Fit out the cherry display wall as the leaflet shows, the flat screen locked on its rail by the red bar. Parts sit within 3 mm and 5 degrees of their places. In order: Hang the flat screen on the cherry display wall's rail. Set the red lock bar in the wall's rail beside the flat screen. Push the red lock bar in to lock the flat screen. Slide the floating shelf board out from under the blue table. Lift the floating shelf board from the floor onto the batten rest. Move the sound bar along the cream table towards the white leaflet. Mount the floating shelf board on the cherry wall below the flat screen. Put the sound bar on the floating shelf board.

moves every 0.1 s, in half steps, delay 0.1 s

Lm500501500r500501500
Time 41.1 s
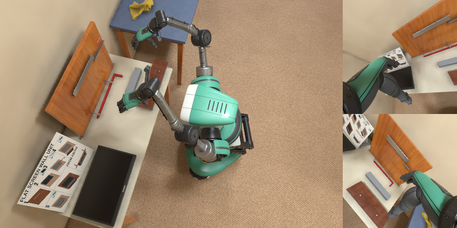C569 R460777461501600500400501495096t515488623i521606624m504606625r487607622l472604602e542786483 L454757364501600500600499506096t515512623i521394624m504394625r487393622l472396602e517775332

R499506502t500506501i500494501m500494500r500494500l500496502 L499506502t500494501i500506501m500506500r500506500l500504502
R496518507500502500500t500511501i500489501m500488500r500488500l500491504 L498518507t500489501i500511501m500512500r500512500l500509504
R489542520498504499500t500511501i500488501m500488500r500488500 L492544517t500489501i500512501m500512500r500512500e468514438
R481566530497504497500t500512500i500488500m500488500r500488500 L489570526t500488500i500512500m500512500r500512500
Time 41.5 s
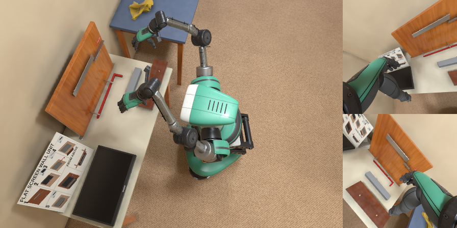C569 R459780462501600500400501496086t515496624i521597626m504598625r488598622l472598605e542787484 L453759366500600499600500506086t515504624i521403626m504402625r487402622l472402605e515776329

R474588540495506495500t500512500i500489500m500488500r500488500l501495503 L482594534t500488500i500511500m500512500r500512500l501505503
R470602548495508495500t500512500i500489500m500488500r500488500l501491503 L480608541t500488500i500511500m500512500r500512500l501510503
R469612552495508495500t500502500i500499500m500497500r500494500l501491503 L479616545t500498500i500500499m500501500r500506500
R469614552495508495500t500511500i500495500m500498500r500495500l500490501 L481618545t500488500i500505500m500502500r500505500l500510501
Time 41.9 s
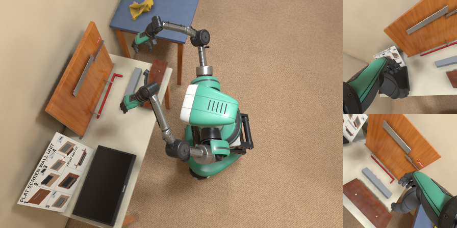C569 R454799471504600497400504500059t515510624i521583626m504584625r488583622l473590609e542797492 L449780373500600499600500506058t515490624i521417626m504417625r488417622l473411609e505783315

R472606547495508495500t500501500i500497500m500497500r500498500l500497500 L483610542t500499500i500503500m500503500l500503500e472536481
R474594542495508495500t500504500m500495500r500496500l500496500 L485598537t500496500i500505500r500503500l500504500e482524488
R480570533i500499500m500498500r500498500l500498500 L489574528t500499500i500503500m500505500r500502500e486518494
R487546522498504499500t501515498i500492499m500497499 L492548517t501486498i500507499m500502499e489514497
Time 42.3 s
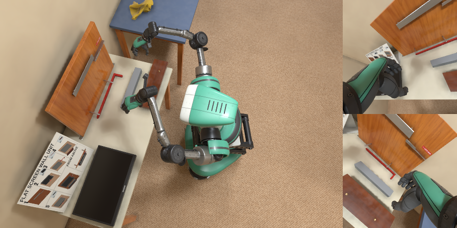C569 R448820480507599492400508505052t515513625i521580626m504580625r488580622l473583609e541811499 L446802381500600499600500506052t515486625i521420625m504419625r488420622l473418609e499791311

R494524510t500501500i500498500m500498500 L496526507t500499500i500502500m500502500
Rt500508499i500495499m500496499 L499510502t500491499i500505500m500504500
Rt499494500i500503500m500499500 Lt499506501i500498501m500500501
Rt500496500i500502500 Li500498500
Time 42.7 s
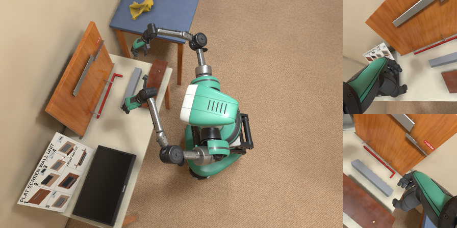C569 R447825482507599491401508507041t515520624i521576625m504577625r488579622l473581609e540816500 L445807383500600500600500506040t515479624i521425625m504423625r488421622l473419609e497793310

hold
Lt500503500
R500498500
R502490499e504488499 L504490499e502492501
R504478501e510472499 L506476500e507480502
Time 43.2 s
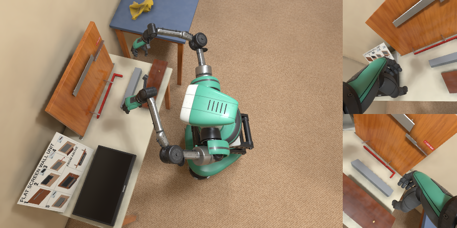C569 R447825482507599491401508507047t515516624i521578625m504578625r488579622l473581609e540816500 L445807383500600500600500506048t515485625i521422625m504421626r488421622l473419609e497793310

R506464500501500502500e514454498 L506464500e513464503
R506456500e516440498 L506456500e515454502
R504450499e517428495 L504450499e518448503
R502442499e517418493 L502444499501500502500e521444507
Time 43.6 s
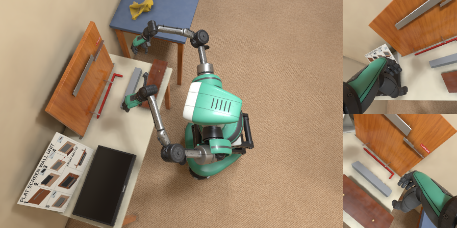C569 R448818483507599491400507506047t515516624i521578625m504578625r488579622l473581609e543807500 L446800383500600499600500506048t515485625i521422625m504421626r488421622l473419609e500786311

R500446500501500502500e514424492 L500448500e518448505
R500450500e513430494 L500452500e517450508
R500456500e511434495 L500456500e516452506
R500460500e511438495 L500458500e516454504
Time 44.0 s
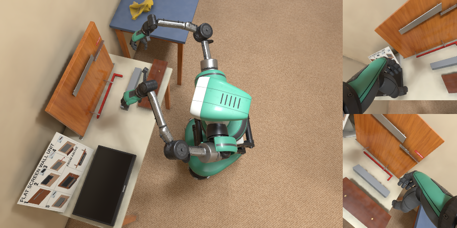C569 R448807483506599492400507506047t515516624i521578625m504578625r488579622l473581609e546790498 L446788383499600500600501506048t515485625i521422625m504421626r488421622l473419609e504775313

R500462500e509442495 L500462500e514458504
R500458500e507442496 L499460498e514456504
R500456500e507440494 L499458498e514454506
R500462500e507444496 L500462500e514456504
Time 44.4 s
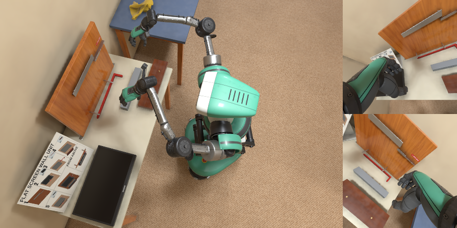C569 R448798483506599492400507506047t515516624i521578625m504578625r488579622l473581609e548778497 L446780383499600500600501506048t515485625i521422625m504421626r488421622l473419609e507765314

R500464500e505446494 L500462500e512458505
R499462498e505446494 L499460498e512458505
R499460498e503446495 L499460498e512458507
R500462500e503448495 L498464501e511458507
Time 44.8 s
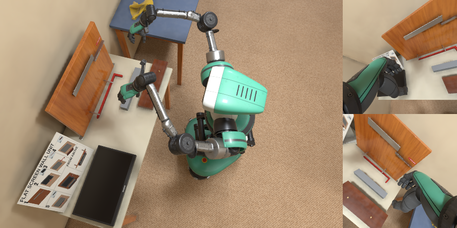C569 R448791483506599492400507506047t515516624i521578625m504578625r488579622l473581609e549766495 L446772383499600500600501506048t515485625i521422625m504421626r488421622l473419609e510756315

R498460501500500500500e503448495 L498464501500500500500e511458507
R498460501e500448494 L500460500e511458507
R500460500e500448494 L499458498e511458507
R500462500e503452495 L498462499e511460507
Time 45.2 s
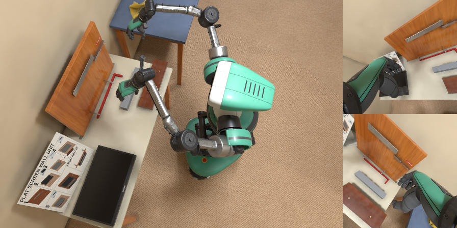C569 R447781483506599492400507506047t515516624i521578625m504578625r488579622l473581609e550755494 L446763383500600500600501506048t515485625i521422625m504421626r488421622l473419609e512747316

R500464500e501454496 L498466501e509462508
R498464499e499456496 L498466501e509462508
R498466499499500498500e499458496 L498466501499500498500e508462506
R498476499e499458498 L498476499e505464503
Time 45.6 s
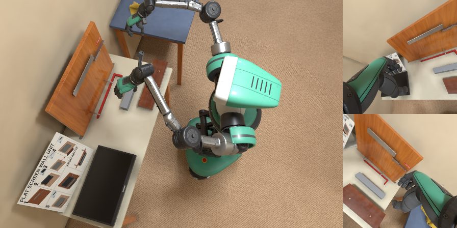C569 R447774483506599492400507506047t515516624i521578625m504578625r488579622l473581609e550745493 L445756383500600500600500506048t515485625i521422625m504421626r488421622l473419609e514739318

R498486501 L498486499e504476499
R500496500
R500502500
hold
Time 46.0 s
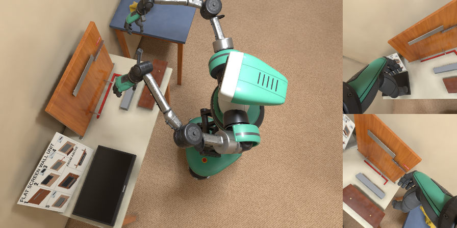C569 R447771482508599491401508506047t515516624i521578625m504578625r488579622l473581609e550739493 L445753383501600499600499506048t515485625i521422625m504421626r488421622l473419609e515734318

hold
hold
B501501500
L502498499 B505507498
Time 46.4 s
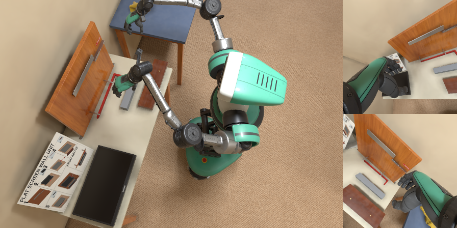C569 R447771483507599491401508506047t515516624i521578625m504578625r488579622l473581609e550739493 L445753383501600499600499506048t515485625i521422625m504421626r488421622l473419609e515734318

B513517496
B522528493
B529537491
B533543489
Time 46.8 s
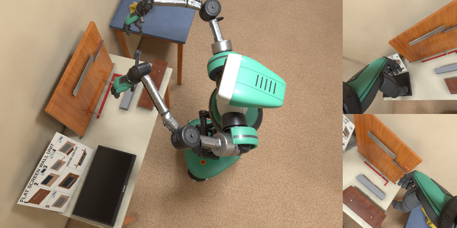C569 R445771479507599490401508507047t515516624i521578625m504578625r488579622l473581609e547739487 L442752380500600499600500505048t515485625i521422625m504421626r488421622l473419609e510734312

B536547489
B537547488
B535545489
B531540490
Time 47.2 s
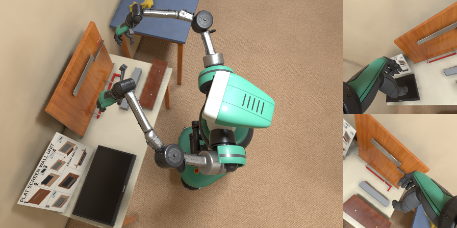C569 R434771464507599491401508510047t515516624i521578625m504578625r488579622l473581609e536739468 L428753364501600499600499502048t515485625i521422625m504421626r488421622l473419609e494734295

B525533492
B518524494
B510513497
B505507498
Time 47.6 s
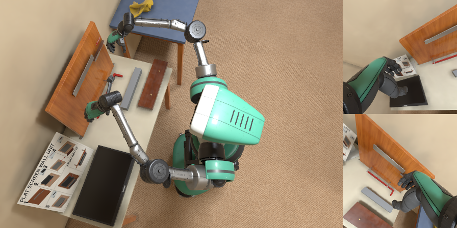C569 R424771450507599491401508513047t515516624i521578625m504578625r488579622l473581609e528739454 L415753351501600500600499499048t515485625i521422625m504421626r488421622l473419609e482734282

B507511497
B514522494
B523535491
B529545490
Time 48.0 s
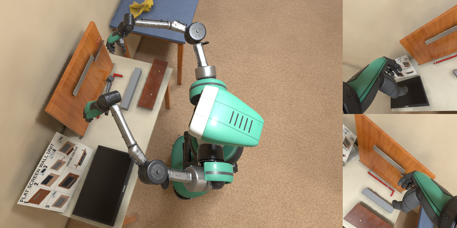C569 R424771450506599490401508514047t515516624i521578625m504578625r488579622l473581609e526739449 L415752351500600499600500498048t515485625i521422625m504421626r488421622l473419609e478734278

B533551489
B534553488
B534551487
B531547488
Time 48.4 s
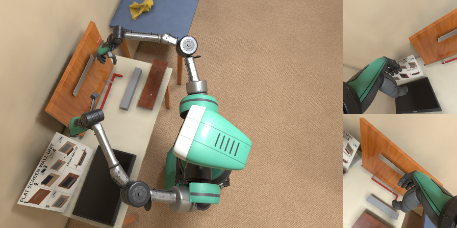C569 R413770433507599491402508517047t515516624i521578625m504578625r488579622l473581609e516739430 L401753334501600500600499496048t515485625i521422625m504421626r488421622l473419609e462734260

B526539490
B519530492
B512519495
B506509498
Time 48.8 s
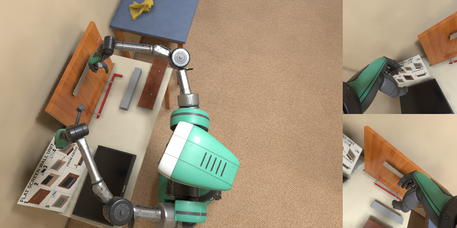C569 R403771418506599491402508520047t515516624i521578625m504578625r488579622l473581609e507739415 L387753319501600500600499492048t515485625i521422625m504421626r488421622l473419609e448734246

B505509498
B510519496
B518533492
B524544490
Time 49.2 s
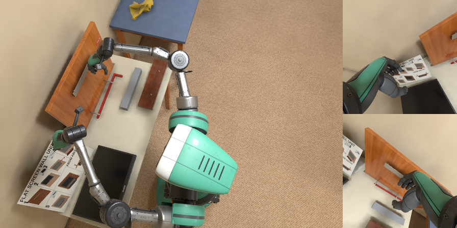C569 R403771417506599490403508521047t515516624i521578625m504578625r488579622l473581609e505739409 L386752319500600499600500491048t515485625i521422625m504421626r488421622l473419609e444734242

B528552489
B530556488
B530555487
B528550488
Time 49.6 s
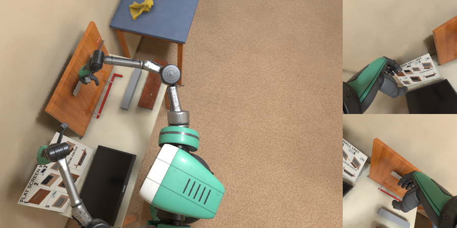C569 R393770401506599490403508524047t515516624i521578625m504578625r488579622l473581609e496739391 L374753303500600499599499489048t515485625i521422625m504421626r488421622l473419609e430734225

B524543490
B519534492
B512522495
B505510498
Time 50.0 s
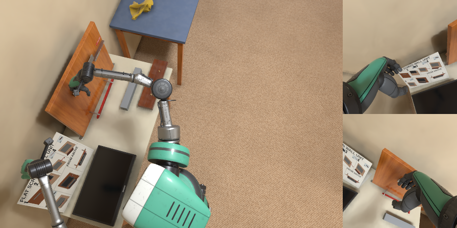C569 R383771385506599490404508527047t515516624i521578625m504578625r488579622l473581609e487739374 L360753288501600500599499485048t515485625i521422625m504421626r488421622l473419609e416734210

hold
hold
hold
hold
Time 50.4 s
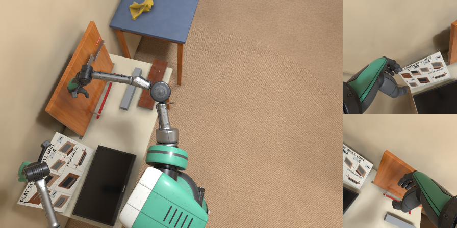C569 R383771384505599490404508527047t515516624i521578625m504578625r488579622l473581609e485739372 L360752287500600499599500484048t515485625i521422625m504421626r488421622l473419609e414734208

hold
hold
hold
hold
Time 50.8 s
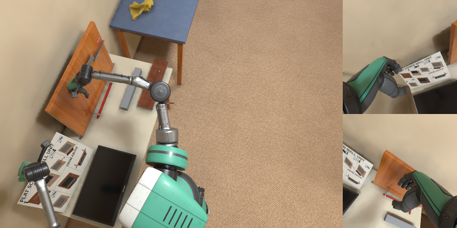C569 R382771383505599490404508527047t515516624i521578625m504578625r488579622l473581609e485739372 L359753286500600499599499485048t515485625i521422625m504421626r488421622l473419609e414734208

hold
hold
E502507
E508528
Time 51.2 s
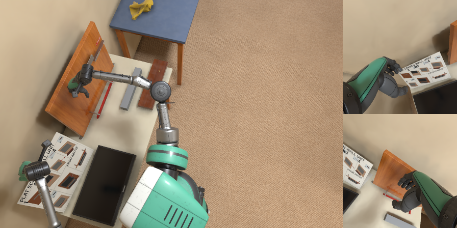C569 R383771384505599490404508527047t515516624i521578625m504578625r488579622l473581609e485739372 L359752287500600499599500485048t515485625i521422625m504421626r488421622l473419609e414734208

E516560
E525594
E533623
E538642
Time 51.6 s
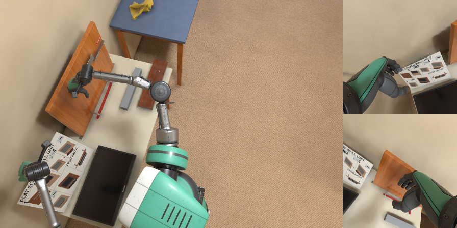C569 R383771383505599490404508527047t515516624i521578625m504578625r488579622l473581609e485739372 L359752287500600499599500485048t515485625i521422625m504421626r488421622l473419609e414734208

E539648
E537641
E532620
E524590
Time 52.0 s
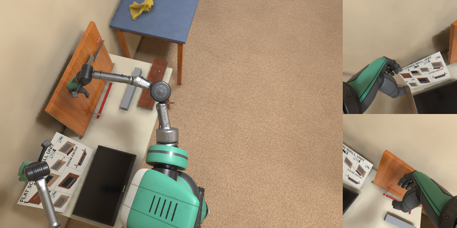C569 R383771383505599490404508527047t515516624i521578625m504578625r488579622l473581609e485739372 L359752287500600499599500485048t515485625i521422625m504421626r488421622l473419609e414734208

E515553
hold
hold
hold
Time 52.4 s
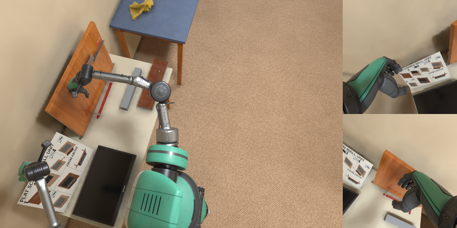C569 R383771383505599490404508527047t515516624i521578625m504578625r488579622l473581609e485739372 L359752287500600499599500485048t515485625i521422625m504421626r488421622l473419609e414734208

hold
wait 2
R506510499 L500506498502498500500
R513526495498502498500 L499516494502496498500
R525552493495504497500 L496532489503494495500
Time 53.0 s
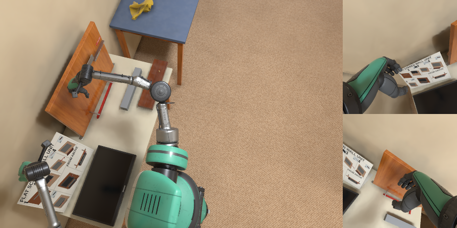C569 R383771383505599490404508527047t515516624i521578625m504578625r488579622l473581609e486739372 L359752287500600499599500485048t515485625i521422625m504421626r488421622l473419609e414734208

R537574492495506497500 L492546483507492492500
R549596491493510495500 L491560477508488488500
R555606488490512494500 L492568473509484486500
R555604488488512492500 L493572469511482485500
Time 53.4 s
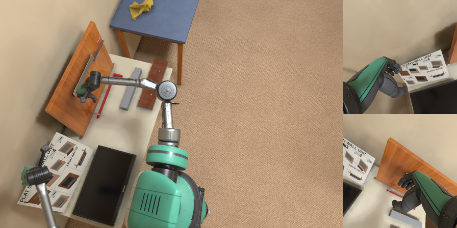C569 R390786382507599486406511532047t515516624i521578625m504578625r488579622l473581609e494750377 L358762283506600504599495491048t515485625i521422625m504421626r488421622l473419609e411739203

R550596485488512490500e517668513 L493570467511482485500
R552598485487514488500e511672494 L494576460513480483500
R561604487485518487500 L494586452516476480500
R565606488480524484500 L496596444519470475500
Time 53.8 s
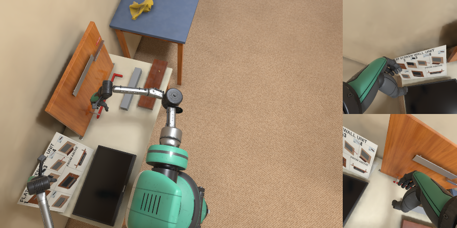C569 R401807378510597476410519539047t515516624i521578625m504578625r488579622l473581609e499783379 L357777277515598513599484503048t515485625i521422625m504421626r488421622l473419609e407746194

R564600484475528481500e540574469 L499602437521466473500
R559592481473530479500e539548473 L502606432522464471500
R553584478471532478500 L502608432522464469500
R543576472471534478500 L500612433524464468500
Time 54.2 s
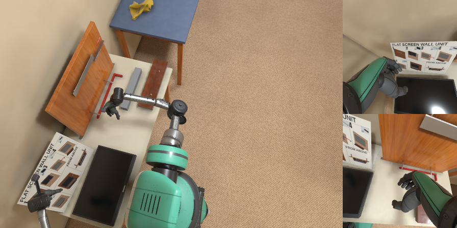C569 R414827374515590458422536551047t515516624i521578625m504578625r488579622l473581609e506802373 L357798265527590533591464522048t515485625i521422625m504421626r488421622l473419609e406758179

R534568466471536478500 L500610433524462468500
R528564459469536478500 L500612434524462468500
R522562452469536478500 L501612436524462468500
R517562445469536478500 L499614439524462468500
